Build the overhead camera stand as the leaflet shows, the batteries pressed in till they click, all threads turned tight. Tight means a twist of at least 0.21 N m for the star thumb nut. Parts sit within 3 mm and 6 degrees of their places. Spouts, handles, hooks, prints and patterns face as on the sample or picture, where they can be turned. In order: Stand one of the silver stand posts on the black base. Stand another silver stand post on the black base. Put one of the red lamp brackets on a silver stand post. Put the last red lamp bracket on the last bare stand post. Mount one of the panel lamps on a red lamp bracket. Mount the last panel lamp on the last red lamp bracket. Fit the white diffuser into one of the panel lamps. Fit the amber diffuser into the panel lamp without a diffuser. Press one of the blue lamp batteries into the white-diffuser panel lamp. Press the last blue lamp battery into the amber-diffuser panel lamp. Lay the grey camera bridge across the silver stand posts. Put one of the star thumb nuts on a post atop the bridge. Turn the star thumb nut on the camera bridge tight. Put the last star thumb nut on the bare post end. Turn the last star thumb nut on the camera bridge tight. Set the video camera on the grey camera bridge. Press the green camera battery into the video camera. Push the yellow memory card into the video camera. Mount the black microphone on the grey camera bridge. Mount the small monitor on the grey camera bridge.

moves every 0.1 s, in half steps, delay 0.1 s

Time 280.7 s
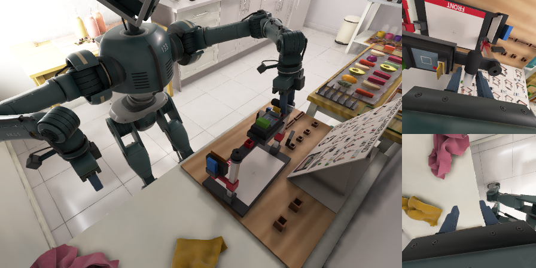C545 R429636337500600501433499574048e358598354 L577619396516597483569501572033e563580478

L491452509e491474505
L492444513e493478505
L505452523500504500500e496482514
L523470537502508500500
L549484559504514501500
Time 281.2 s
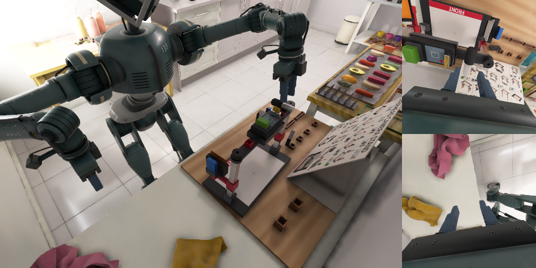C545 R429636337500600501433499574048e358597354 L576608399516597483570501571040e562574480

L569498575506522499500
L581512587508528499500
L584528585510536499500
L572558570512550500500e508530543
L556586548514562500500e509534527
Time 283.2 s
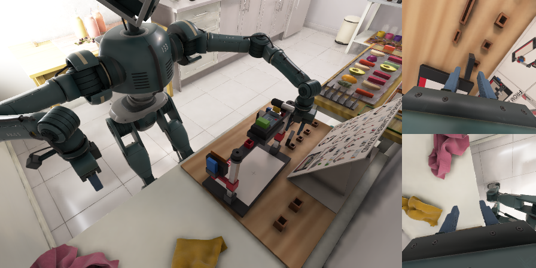C545 R429636337500600501433499574048e358598354 L605671421500600498584499446040e568604486

hold
L500510500
L500520498
L500528498
L498530498
L498530500
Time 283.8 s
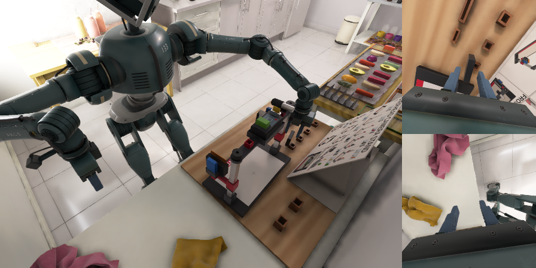C545 R429636337500600501433499574048e358598354 L605675421500600498584499446040e568605485

L500528500
L500524500e499506496
L500518500e498500498
hold
hold
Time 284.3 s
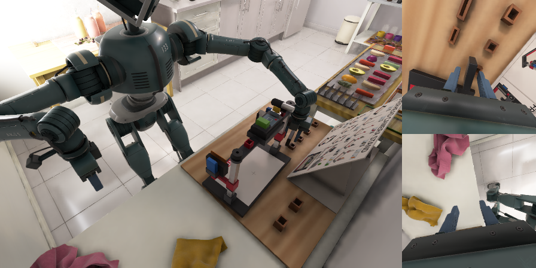C545 R429636337500600501433499574048e358597354 L605682421501600498584499446040e567608484

hold
L500500500500500500471
hold
hold
hold
hold
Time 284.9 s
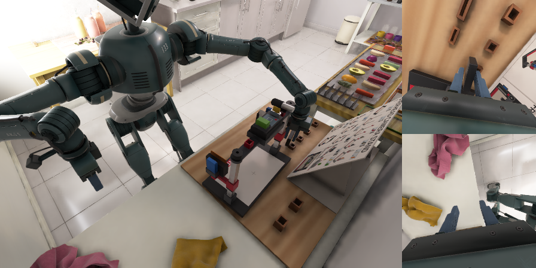C545 R429636337500600501433499574048e358597354 L605682421501600498584499446020e567608484

hold
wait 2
L500486500
L500470500
L500450500
L500434500
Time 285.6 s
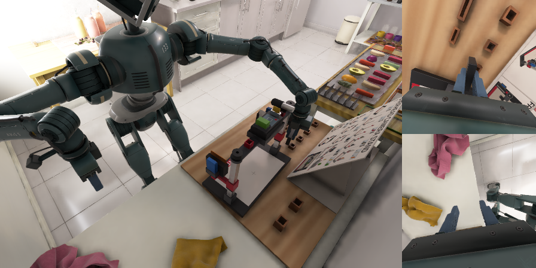C545 R429636337500600501433499574048e358597354 L605679421501600498584498446015e568606484

L500414500500496500500
L500396500500492500500e499452510
L502384500500490500500
L500378500500490500500
L500380500500490500500
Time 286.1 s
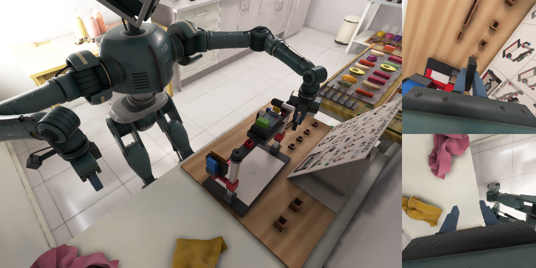C545 R429636337500600501433499574048e358598354 L605654421501600498587498450015e568596487

L500380500500490500500
L500380500500490502500e488446482
L498378498500488500500
L495380495502486500500
L487382490500480500500
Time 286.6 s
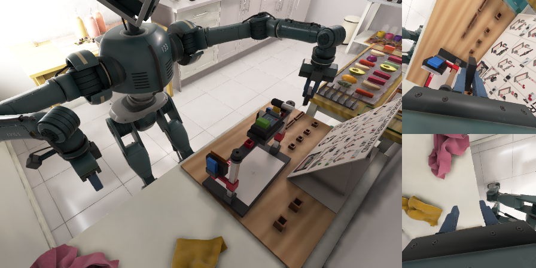C545 R429636337500600501433499574048e358597354 L605621421501600497591498459015e565583484

L469392474500462500500
L449412459500444500500
L429442440500432500500e473462460
L414466430500420502500e475470462
L407486425500414502500e477482463
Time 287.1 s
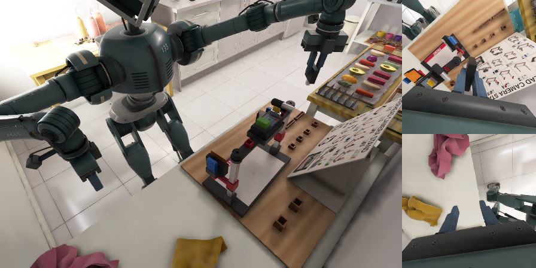C545 R429636337500600501433499574048e358597354 L592594411501600498600499507015e557569470

L405496423498412502500e477488459
L405500421498412502500e474488454
L405500423498412502500e468486448
L405500423498412502500e461486443
L409500426498414502500e455488440
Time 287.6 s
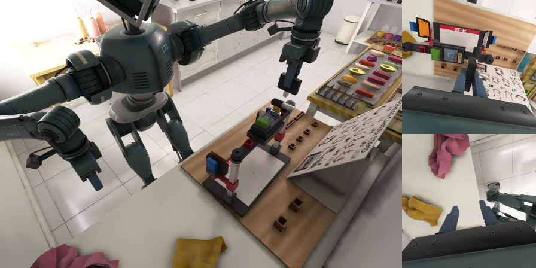C545 R429636337500600501433499574048e358597354 L568593391500600498569501572015e551566460

L413504428500414502500e451492439
L420510435500412502500e453496443
L427518442498410502500e460500452
L440524452498412500500e466504463
L458534464498416500500e479508475
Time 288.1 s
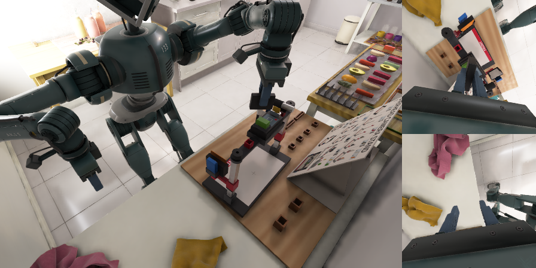C545 R429636337500600501433499574048e358598354 L545595373500600498494502600015e538564444

L471540476500420502500e492510485
L482540484500432502500e499510494
L487536488498446500500
L493532495498468500500
L498522500500486500500
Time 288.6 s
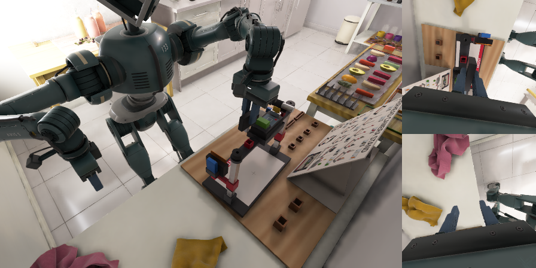C545 R429636337500600501433499574048e358598354 L537605366500600498432502574015e536566440

L500512500
hold
hold
hold
hold
L505502495
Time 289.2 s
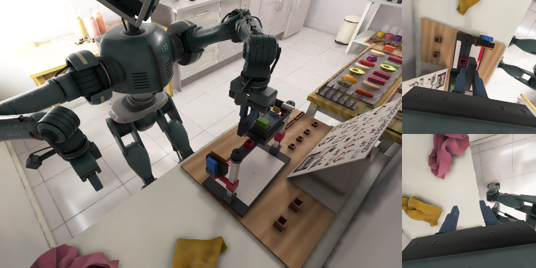C545 R429636337500600501433499574048e358598354 L537608366500600498428502569015e537568440

L512504487
L514506486
L514506486
L509504489
L505506493
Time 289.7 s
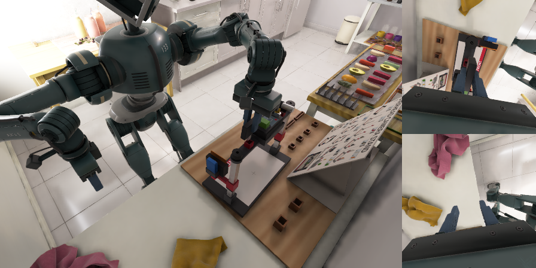C545 R429636337500600501433499574048e358598354 L540609363500600498428502569015e534570437

L502508496
L500510500
L500512500
L500514500
L500516500
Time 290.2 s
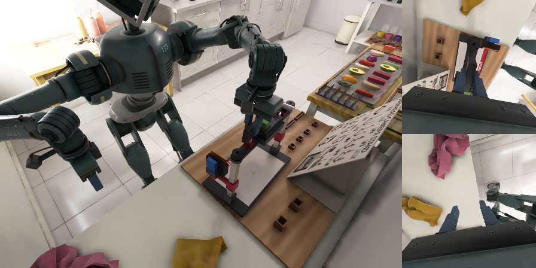C545 R429636337500600501433499574048e358598354 L540612362501600498428502569015e535571436

L498518500
L500514500
L500510500
hold
hold
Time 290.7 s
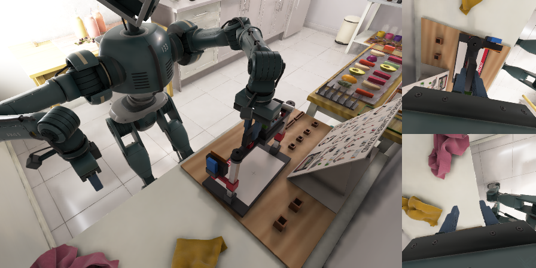C545 R429636337500600501433499574048e358598354 L541615362501600498428502569015e536573437

hold
L498504498500500500514
hold
L500502500
hold
hold
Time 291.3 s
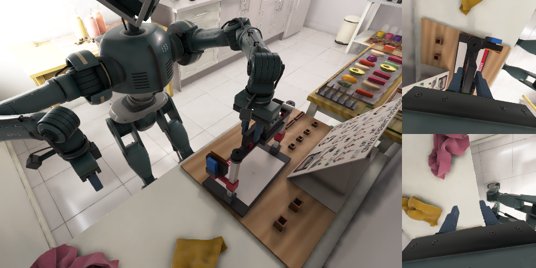C545 R429636337500600501433499574048e358598354 L540616362501600498428502569029e536573437

hold
L500486500
L500470500
L500454500
L500444502
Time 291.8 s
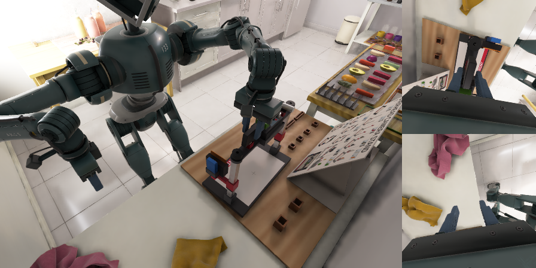C545 R429636337500600501433499574048e358598354 L540613362501600498428502569029e535572436

L502448516e491470509
L508460535
L518470567
L520482593
L524486612
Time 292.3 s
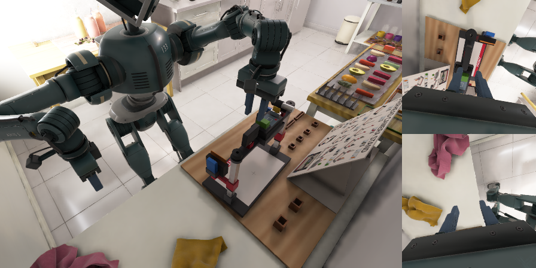C545 R429636336500600501433499574048e358598354 L542601370501600498428502569029e538564443

L523486618e560482615
L525484620e549488617
L525484620e540498614
L525486620e532506613
L525486620e524512610
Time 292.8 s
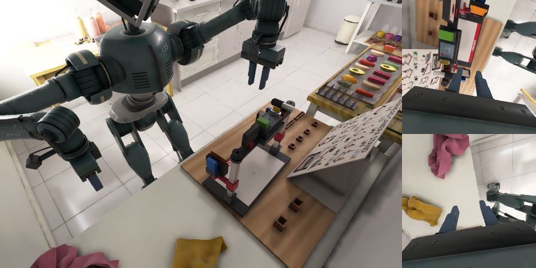C545 R429636337500600501433499574048e358597354 L548597402501600497428503569029e554561475

L525486618e514512609
L524486612e501508603
L518488595e497512584
L514490576e500518564
L512494550e501516540
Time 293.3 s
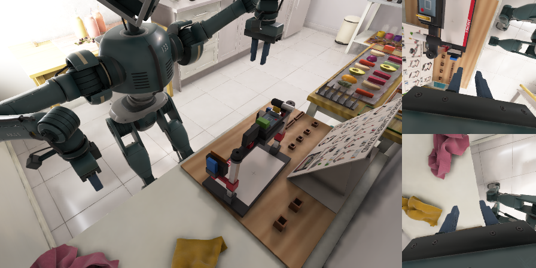C545 R429636337500600501433499574048e358597354 L554593434501600497428503570029e557565507

L508496531e499510524
hold
hold
L500500500
hold
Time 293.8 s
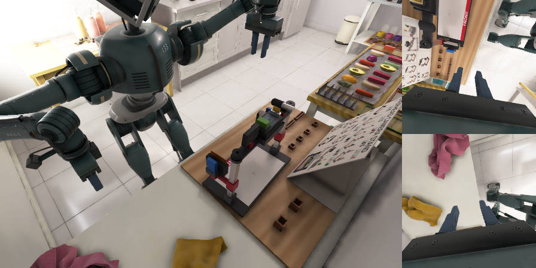C545 R429636337500600501433499574048e358598354 L556592440501600498428502570029e557566510

hold
hold
hold
hold
hold
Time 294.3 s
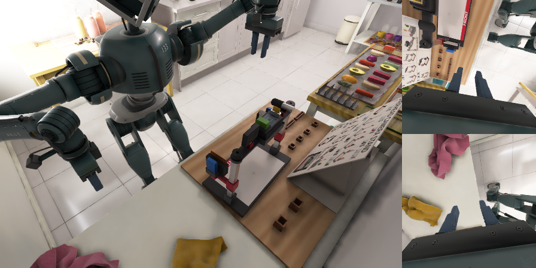C545 R429636337500600501433499574048e358598354 L556592440501600498428502570029e557566510

hold
hold
hold
hold
hold
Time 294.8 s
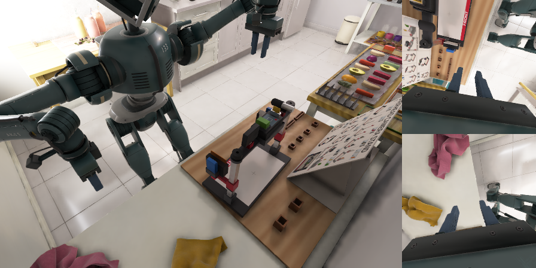C545 R429636337500600501433499574048e358598354 L556592440501600498428502570029e557566510

done
